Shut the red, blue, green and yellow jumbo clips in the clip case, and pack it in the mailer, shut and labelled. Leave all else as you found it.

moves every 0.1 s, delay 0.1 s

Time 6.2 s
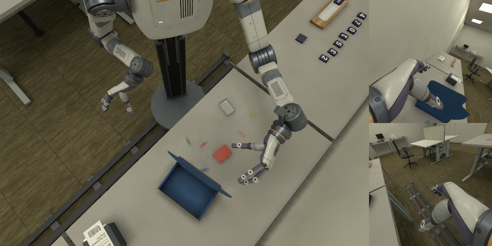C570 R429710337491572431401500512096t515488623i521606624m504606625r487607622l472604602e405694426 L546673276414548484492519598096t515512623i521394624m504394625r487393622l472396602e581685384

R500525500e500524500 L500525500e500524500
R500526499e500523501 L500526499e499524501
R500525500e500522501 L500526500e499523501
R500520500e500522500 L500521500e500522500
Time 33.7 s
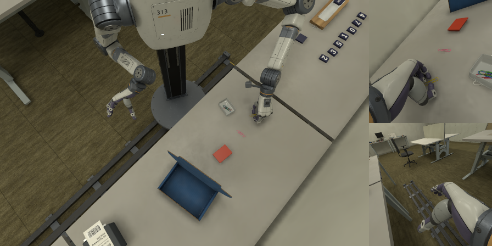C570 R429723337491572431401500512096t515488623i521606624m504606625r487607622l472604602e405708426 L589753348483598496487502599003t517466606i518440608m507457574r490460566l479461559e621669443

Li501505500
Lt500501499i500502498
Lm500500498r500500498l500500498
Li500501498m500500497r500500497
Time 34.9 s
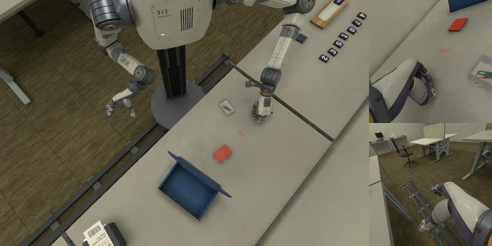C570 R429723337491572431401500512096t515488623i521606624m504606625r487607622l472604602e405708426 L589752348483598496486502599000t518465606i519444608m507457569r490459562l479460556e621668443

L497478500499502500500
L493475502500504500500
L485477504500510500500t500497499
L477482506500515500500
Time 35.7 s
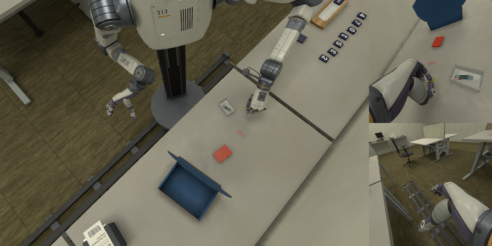C570 R429723337491572431401500512096t515488623i521606624m504606625r487607622l472604602e405708426 L576738352483599501516502599000t517465607i519445608m507456568r490459561l479460555e625658442

L470499507500520500500
L470502508500520500500
L471506507500519500500
L471508507500518500500
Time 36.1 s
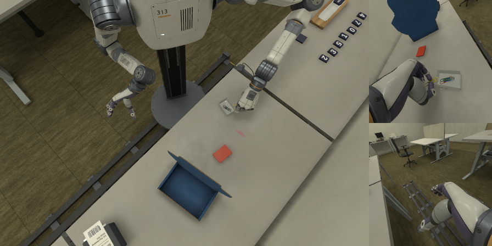C570 R429723337491572431401500512096t515488623i521606624m504606625r487607622l472604602e405708426 L563738355484599505542502591000t517465607i519445608m507456568r490459561l479460555e625661438

L476511506500516500500
L482513505500512500500
L490513503500507500500
L496512501e498506495
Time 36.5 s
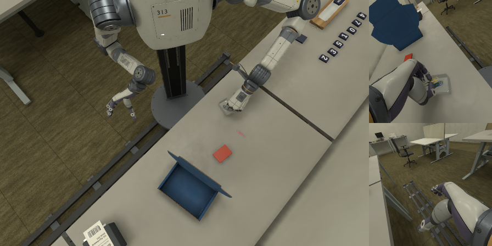C570 R429723337491572431401500512096t515488623i521606624m504606625r487607622l472604602e405708426 L554743357485599508559502580000t517465607i519445608m507456568r490459561l479460555e623667434

L500508500e500501497
hold
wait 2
L500502500t500499499i500501499
L500505500t500499500i500501500
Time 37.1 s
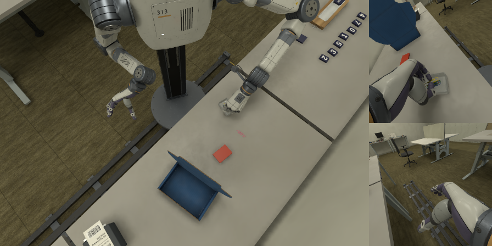C570 R429723337491572431401500512096t515488623i521606624m504606625r487607622l472604602e405708426 L554745357485599509560502580000t517465607i519445608m507456568r490459561l479460555e623668433

L500507500t500502500i500498500
L500505500t500505501i499495500
L500501501t500505501
L500495501t500504501
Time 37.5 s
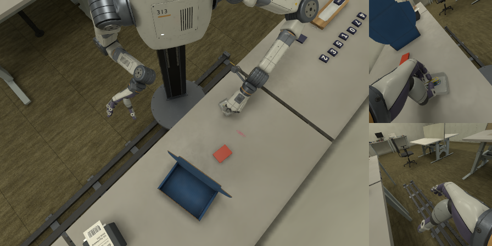C570 R429723337491572431401500512096t515488623i521606624m504606625r487607622l472604602e405708426 L554746357485599508560502580001t518466606i519444608m507456568r490459561l479460555e622669432

L500489497500498500500t500503501
L500484492500495500500t500501500i500498500m500500501r500500501l500500501
L498487485501490499500t500498500m500500503r500500502l500500502
L497492479501484498500m500501504r500501503
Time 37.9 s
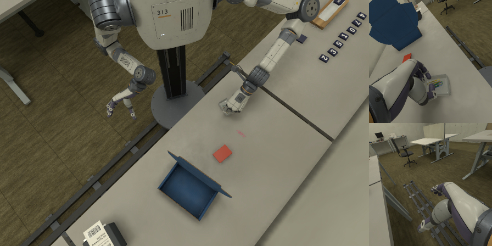C570 R429723337491572431401500512096t515488623i521606624m504606625r487607622l472604602e405708426 L554742356485599508558502582007t517470607i518440608m507456568r490459561l479460555e623668433

L496496474500481497500m499501504r500500502l500500502
L496497472500481497500m499500503r500500502l500500502
L496497472500481497500r500500502
L496497473500480497500
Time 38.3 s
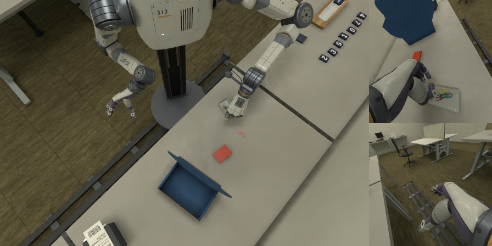C570 R429723337491572431401500512096t515488623i521606624m504606625r487607622l472604602e405708426 L553740345487599505534499594005t518468607i518438608m506457573r490460564l478460558e617679428

L496497473500480497500m500500501r500500501l501501501
L497497473500481497500
L497497472500481497500
L496497472500481497500
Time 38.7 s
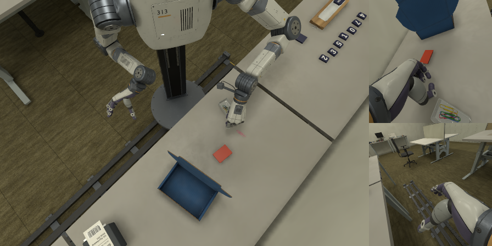C570 R429723337491572431401500512096t515488623i521606624m504606625r487607622l472604602e405708426 L552739334490599503507498600005t518467607i518438608m506457574r490460566l479461559e609690421

L495497472500480497500
L496497473500480497500
L496497473500481497500
L496497473501481497500
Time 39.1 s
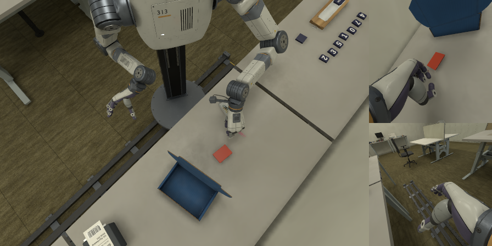C570 R429723337491572431401500512096t515488623i521606624m504606625r487607622l472604602e405708426 L550738324492600501482498598005t518467607i518438608m506457574r490460566l479461559e601698414

L496497472501481497500e473511468
L496498472500481497500
L496498472500481496500
L496497474500482497500
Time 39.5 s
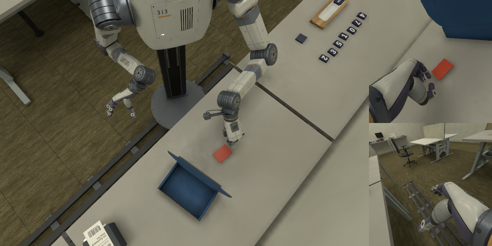C570 R429723337491572431401500512096t515488623i521606624m504606625r487607622l472604602e405708426 L549736311496600500454498589005t518467607i518438608m506457574r490460566l479461559e586703398

L497497478500485497500
L498498484500489498500
L499499492500494499500
hold
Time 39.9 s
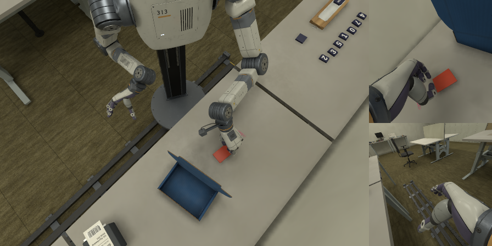C570 R429723337491572431401500512096t515488623i521606624m504606625r487607622l472604602e405708426 L548736303500600500438500579005t518467607i518438608m506457574r490460566l479461559e579704391

L500500500
hold
hold
Lt500501501i500499502m500500501
Lt500507508i499490511m500499512
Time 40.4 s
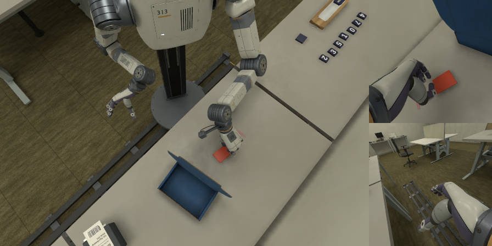C570 R429723337491572431401500512096t515488623i521606624m504606625r487607622l472604602e405708426 L548736302500600500437500578005t518467607i518438608m506457574r490460566l479461559e578704390

Lt500523517i499475517m499487534
Lt500536515i502463512m499456546
Lt500531507i505470503m501443535
Lt498521500i505484499m501454514
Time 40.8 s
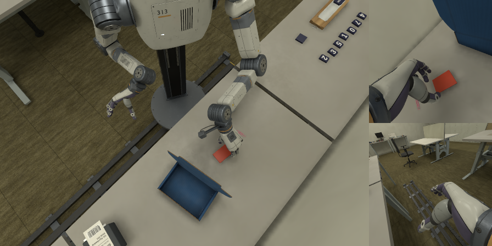C570 R429723337491572431401500512096t515488623i521606624m504606625r487607622l472604602e405708426 L548735302500600500437500578066t518497625i518404626m505429620r490460566l479461559e578704390

Lt498511498i504494499m501476501
Lt498505499
hold
L499502499t499491501i501506501m500505500
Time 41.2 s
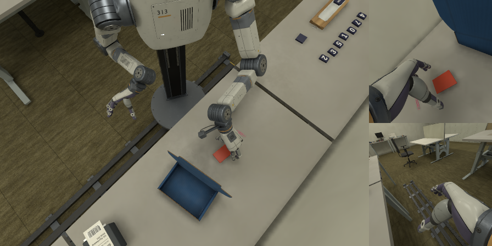C570 R429723337491572431401500512096t515488623i521606624m504606625r487607622l472604602e405708426 L548736302500600500437500578096t515512623i523395625m506394625r490460566l479461559e579704390

L497507497t500495501
L495513494t500493501i500503500m500506500
L494517492t500495500m500506500
L495517493500501500500t500495500i500496498m500505500
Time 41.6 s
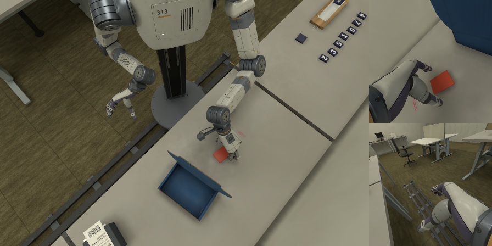C570 R429723337491572431401500512096t515488623i521606624m504606625r487607622l472604602e405708426 L547740300500600500437500578085t515503625i523405627m506401625r490460566l479461559e576705389

L496515495t500496500i500496498m500505500
L497512497t500495500i500491498m500505500
L499509499t500495500m500505500
L500507500t500495500m500505500
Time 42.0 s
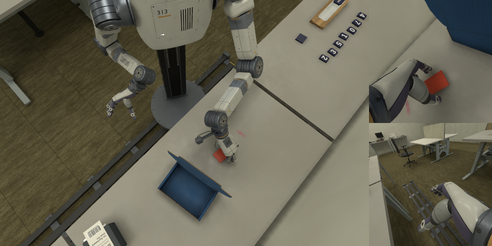C570 R429723337491572431401500512096t515488623i521606624m504606625r487607622l472604602e405708426 L545745299500600500438500578079t515498624i523401627m506407625r490460566l479461559e575705389

L500505500t500495500m500505500
L500505500t500495500m500505500
L500505500t500496500m500505500
L500505500t500496500m500505500
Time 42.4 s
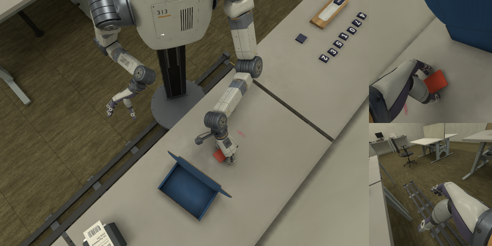C570 R429723337491572431401500512096t515488623i521606624m504606625r487607622l472604602e405708426 L545747299500600500438500578071t515492624i523398626m506413625r490460566l479461559e574706389

Lt500496500m500505500
Lt500496500m501505500
Lt500497500m501505500
L500500500t500497500m500505500
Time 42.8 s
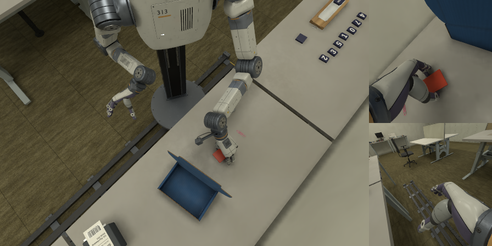C570 R429723337491572431401500512096t515488623i521606624m504606625r487607622l472604602e405708426 L545748299500600500438500578064t515488624i523398626m506420625r490460566l479461559e574706390

Lt500499500i500499500m500501500
Lt500492499i500503501m500503499r500500498l500500499
Lt500485499i500506502m500506499r500500497l500500497
Lt500484498i500507502m500508498r500500497l501500497
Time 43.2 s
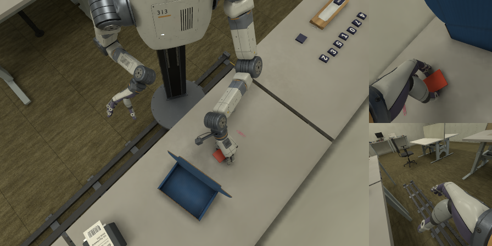C570 R429723337491572431401500512096t515488623i521606624m504606625r487607622l472604602e405708426 L545748299500600500438500578061t516486624i523399626m507420625r490460565l479461559e574706390

Lt500490499i500503501m500507499l501500499
Lt500498499i500498499m500503499r500500501l500500501
Lt500503500i500494499m500500499r500500502
Lt500505500i500494498m500498500l500500502
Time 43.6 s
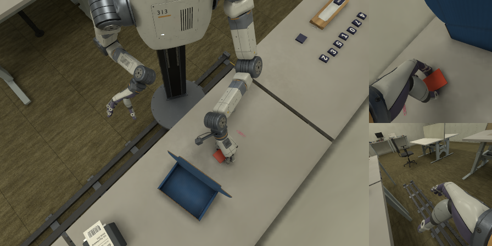C570 R429723337491572431401500512096t515488623i521606624m504606625r487607622l472604602e405708426 L545748299500600500438500578058t516484624i523404627m507419625r490460564l479461557e574706390

Lt500506500m500496500l500500501
Lt499519500i500496499m500481500r500500501l500500501
Li500497499m500483500
Li500497500m500489500
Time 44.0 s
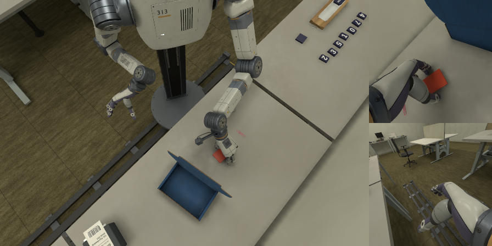C570 R429723337491572431401500512096t515488623i521606624m504606625r487607622l472604602e405708426 L545748299500600500438500578083t515499625i523396625m507406626r490460565l479461559e574706390

Lr500500501
Li501500500l500500501
Li500503501
Li500506501
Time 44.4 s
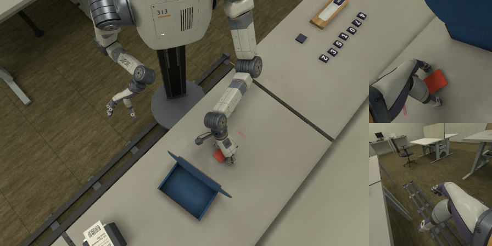C570 R429723337491572431401500512096t515488623i521606624m504606625r487607622l472604602e405708426 L545748299500600500438500578092t515506624i524397625m507400625r490460566l478461560e574706390

L500499500
L500496500
L500491501e504497497
L502483503
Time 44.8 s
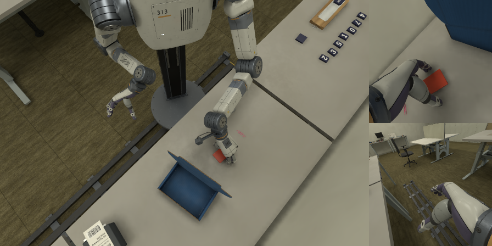C570 R429723337491572431401500512096t515488623i521606624m504606625r487607622l472604602e405708426 L545747299500600500438500578090t515506624i523401625m507400625r490460566l478461560e574706390

L505476505
L507474507
L507477509
L505487507
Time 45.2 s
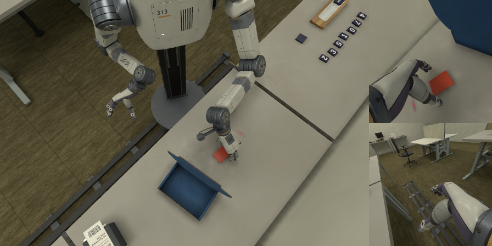C570 R429723337491572431401500512096t515488623i521606624m504606625r487607622l472604602e405708426 L547738301500600500438500578090t515506624i523401625m507400625r490460566l478461560e577704389

hold
L500500500
L500500499
hold
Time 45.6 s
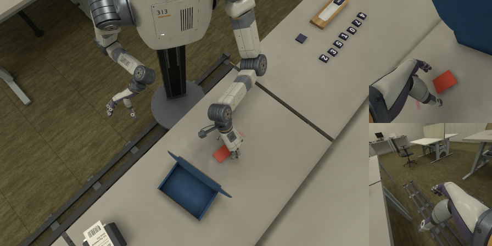C570 R429723337491572431401500512096t515488623i521606624m504606625r487607622l472604602e405708426 L548736302500600500438500578090t515506624i523401625m507400625r490460566l478461560e579704390

hold
L498506497500499500500t500495500i500505500m500505500
L495513494
L492520492500498500500t500495500i500504500m500505500
L492522491t500495500i500504500m500505500
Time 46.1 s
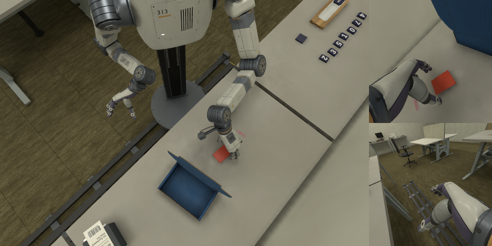C570 R429723337491572431401500512096t515488623i521606624m504606625r487607622l472604602e405708426 L547739301500600500437500578081t515501624i523406626m507405625r490460566l478461560e576705389

L494518494t500495500i500504500m500505500
L498512497500499500500t500495500i500504500m500505500
L500508500t500495500i500504500m500505500
L500506500t500495500i500504500m500505500e501499500
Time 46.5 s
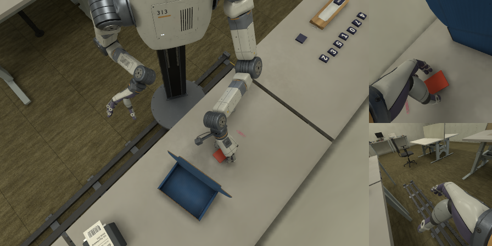C570 R429723337491572431401500512096t515488623i521606624m504606625r487607622l472604602e405708426 L545745299500600500436500576071t515496624i523410625m507410625r490460566l478461560e573706389

L500505500t500495500i500504500m500505500
L500505500t500496500i500505500m500505500
L500504500t500496500i500505500m500505500
L500502500t500496500i500505500m500505500
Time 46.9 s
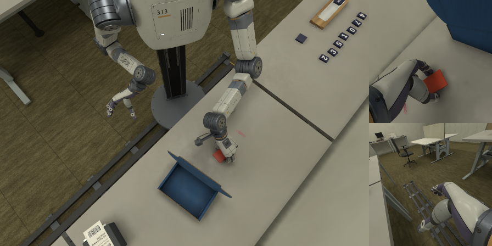C570 R429723337491572431401500512096t515488623i521606624m504606625r487607622l472604602e405708426 L545748299500600500435500576058t515490624i523417625m507417625r490460566l478461560e573706389

Lt500496500i500505500m500505500
Lt500496500i500505500m500505500
Lt500501500i500501500m500500499
Lt500494500i500502500m500503499r500500499l501500499
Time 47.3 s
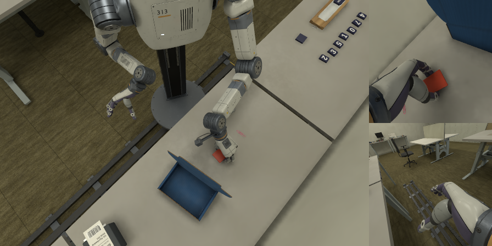C570 R429723337491572431401500512096t515488623i521606624m504606625r487607622l472604602e405708426 L545748299500600500435500576052t515488624i523421626m507421625r490460566l478461560e573706389

Lt501486498i500505499m500506498r500500497l501500497
Lt501481497i500508499m500508498
Lr500500497l501500497
L500497500t501482497i499510499m499510498r500500497l501500497
L500492500r500500497
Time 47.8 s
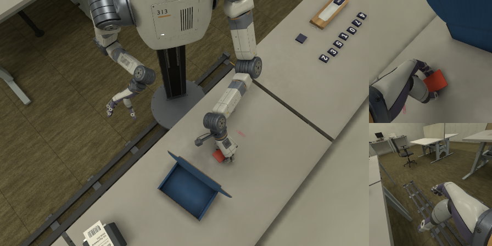C570 R429723337491572431401500512096t515488623i521606624m504606625r487607622l472604602e405708426 L545748299500600500435500576049t515486624i524422625m507422625r490460563l479461557e573706389

L500488503500503500500r500500497l500500498
L501487507500507500500
L502489513500512500500r500499497l500499498
L503493518500516500500
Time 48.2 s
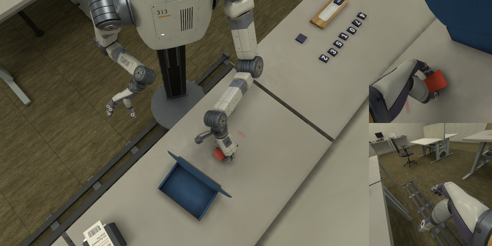C570 R429723337491572431401500512096t515488623i521606624m504606625r487607622l472604602e405708426 L545743300500600500440500580049t515486624i523422625m506422625r491460559l479461554e577705391

L503496522500519500500
L503497522500520500500r499499499l500499499
L503497522500520500500e531490521
L503497522500520500500
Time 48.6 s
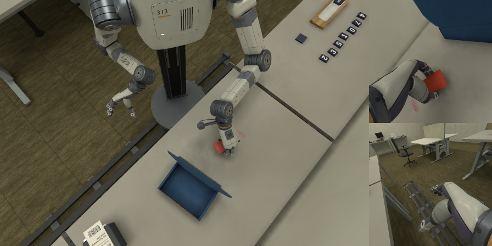C570 R429723337491572431401500512096t515488623i521606624m504606625r487607622l472604602e405708426 L546742309500600500463500593049t515486624i523422625m506422625r490459557l479459552e589703400

L504497522500520500500r500499499l500499499
L503498522500520500500
L503498522500519501500
L503497522500520501500
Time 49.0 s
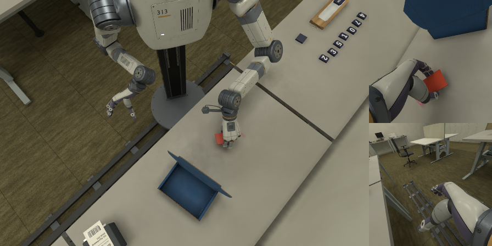C570 R429723337491572431401500512096t515488623i521606624m504606625r487607622l472604602e405708426 L547741317501600500487500599049t515486624i523422625m506422625r490458556l478458551e597699406

L504497521500520500500
L504497522500520500500
L503497522501520500500
L503497522501520500500
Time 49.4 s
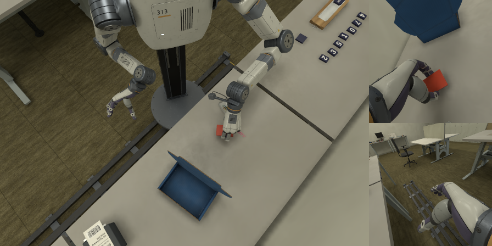C570 R429723337491572431401500512096t515488623i521606624m504606625r487607622l472604602e405708426 L549739326501600499515501599049t515486624i523422625m506422625r490458556l478458551e607692413

L503497521500519500500
L503497522500519501500
L504497522500520501500
L504497522501520500500
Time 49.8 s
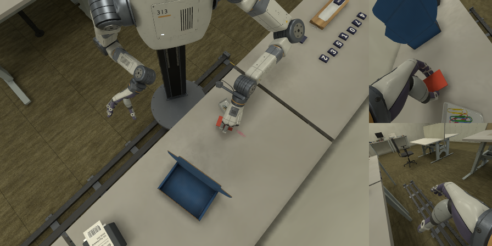C570 R429723337491572431401500512096t515488623i521606624m504606625r487607622l472604602e405708426 L550738336500600500545500589049t515486624i523422625m506422625r490458556l478458551e616680420

L503497521500520500500
L503497521500519500500
L503498522500519500500
L503497522501520500500
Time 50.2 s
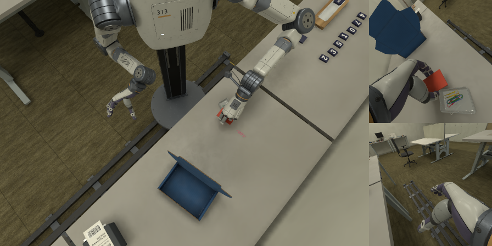C570 R429723337491572431401500512096t515488623i521606624m504606625r487607622l472604602e405708426 L551737344500600499565500576049t515486624i523422625m506422625r490458556l478458551e620673422

L503498520501518501500
L503498515500515500500
L501499510500509500500
L500499504t500482498m500509499r500499499
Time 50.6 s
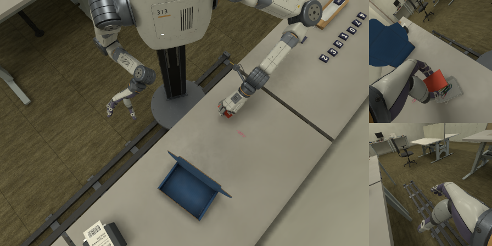C570 R429723337491572431401500512096t515488623i521606624m504606625r487607622l472604602e405708426 L552736352500600499583500556049t515486624i523422625m506422625r490458556l478458551e624667425

hold
hold
hold
L501503504500501500500
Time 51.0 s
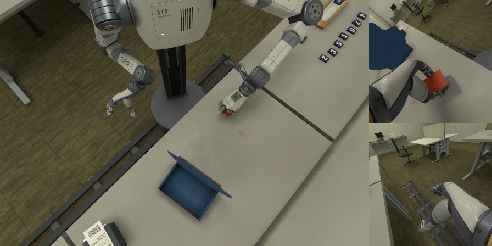C570 R429723337491572431401500512096t515488623i521606624m504606625r487607622l472604602e405708426 L552736353500600500583500555049t514486624i523422625m506422626r490457556l478458551e624666425

L503505508500502500500
L504508512500502500500
L505510512500502500500
L503510509
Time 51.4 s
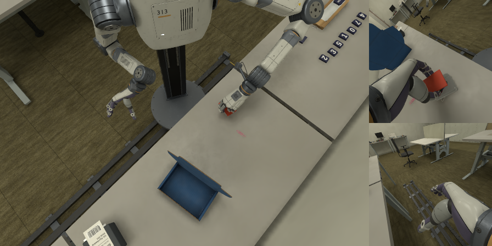C570 R429723337491572431401500512096t515488623i521606624m504606625r487607622l472604602e405708426 L553738355500600500585500553049t514486624i523422625m506422626r490457556l478458551e624665427

L502508504
L500506501
L500505500
L500504500
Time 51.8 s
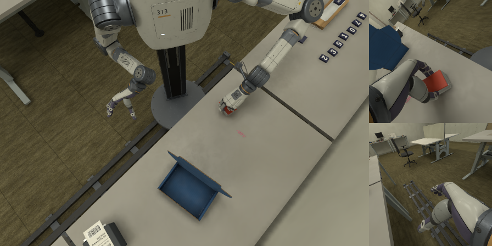C570 R429723337491572431401500512096t515488623i521606624m504606625r487607622l472604602e405708426 L554741358500600500585500552049t514486624i523423625m506422626r490457556l478458551e624665428

hold
hold
L500497500
L500490498t502481497i499508499
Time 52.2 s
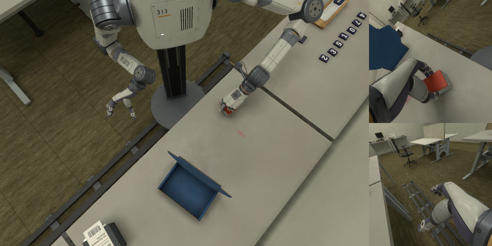C570 R429723337491572431401500512096t515488623i521606624m504606625r487607622l472604602e405708426 L554741358500600500585500552049t514486624i523423625m506423626r490457556l478458551e624665428

L497486490500498500500
L494487484500497500500
L495492487
L498497494
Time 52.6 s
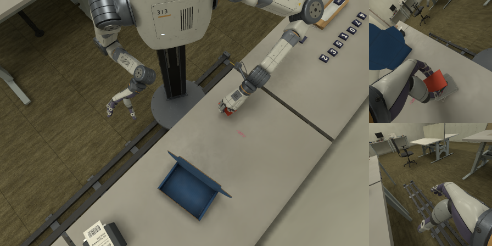C570 R429723337491572431401500512096t515488623i521606624m504606625r487607622l472604602e405708426 L552736354500600500584500555049t515486624i523422626m506422626r490457556l478458551e624666426

hold
hold
hold
L501502504
